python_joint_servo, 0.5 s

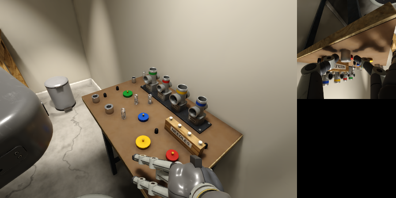R joints 84 60 16 123 -113 -36 -68, 356 -232 30, 53 45 -72, -60 80 5, 42, tips 0 -34 176, 30 125 157, 0 31 178, -30 125 156. Torso joints 886. Camera 118 -279 458, 65 45 -61, 58 -81 3
arm.servo_j([1.463, 1.045, 0.282, 2.140, -1.971, -0.631, -1.184])
arm.gripper.move(0.042)
arm.move_thumb(0.000, -0.034, 0.176)
arm.move_index(0.030, 0.125, 0.157)
arm.move_middle(0.000, 0.031, 0.178)
arm.move_ring(-0.030, 0.125, 0.156)
torso.move(0.886)

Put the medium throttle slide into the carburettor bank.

arm.servo_j([1.464, 1.061, 0.280, 2.133, -1.967, -0.621, -1.200])
arm.gripper.move(0.032)
arm.move_thumb(0.000, -0.026, 0.176)
arm.move_index(0.030, 0.125, 0.156)
arm.move_middle(0.000, 0.024, 0.178)
